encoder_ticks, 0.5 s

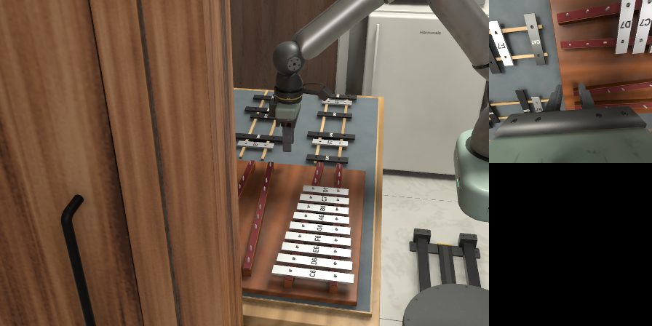R joints -3 34 22 92 -14 56 28, 564 176 965, 0 0 -100, -3 100 0, 32. Torso joints 514. Base. Camera 351 1443 1714, 21 -82 -53, -97 -23 -3
2015,2439,2297,3099,1885,2688,2365,32,514,0,0,2048

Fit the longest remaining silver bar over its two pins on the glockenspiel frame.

2091,2548,2270,2919,1877,2756,2233,32,514,0,0,2048
